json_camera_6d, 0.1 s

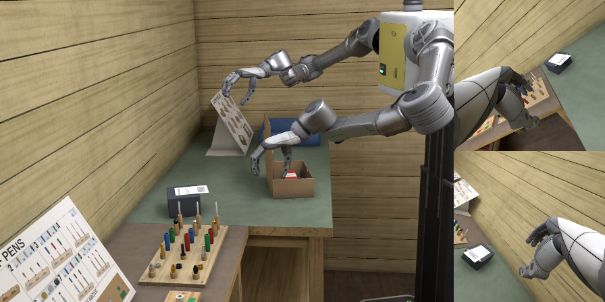R 32 -199 2019, -45 89 4, -81 -39 -44, 55, tips 13 15 134, 25 86 136, 7 86 135, -11 87 131. L 132 64 1656, -16 95 29, 98 17 -4, 61, tips 12 -12 134, 25 -89 135, 7 -90 135, -11 -90 131. Base. Camera 720, -5 -96 -27
{"right": {"position": [0.032, -0.199, 2.019], "rotation": [0.380, 0.231, -0.896, -0.809, -0.387, -0.443], "gripper": 0.055, "thumb": [0.013, 0.015, 0.134], "index": [0.025, 0.086, 0.136], "middle": [0.007, 0.086, 0.135], "ring": [-0.011, 0.087, 0.131]}, "left": {"position": [0.132, 0.064, 1.656], "rotation": [0.085, -0.275, 0.958, 0.984, 0.175, -0.038], "gripper": 0.061, "thumb": [0.012, -0.012, 0.134], "index": [0.025, -0.089, 0.135], "middle": [0.007, -0.090, 0.135], "ring": [-0.011, -0.090, 0.131]}, "base": [0.000, 0.000, 0.000]}

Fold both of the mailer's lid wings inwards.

{"right": {"position": [0.031, -0.198, 2.017], "rotation": [0.380, 0.237, -0.894, -0.809, -0.383, -0.446], "gripper": 0.055, "thumb": [0.012, 0.014, 0.134], "index": [0.025, 0.086, 0.136], "middle": [0.007, 0.086, 0.135], "ring": [-0.011, 0.086, 0.131]}, "left": {"position": [0.132, 0.066, 1.655], "rotation": [0.085, -0.279, 0.956, 0.984, 0.175, -0.036], "gripper": 0.062, "thumb": [0.013, -0.012, 0.134], "index": [0.025, -0.089, 0.135], "middle": [0.006, -0.090, 0.135], "ring": [-0.011, -0.090, 0.131]}, "base": [-0.021, -0.036, -0.083]}
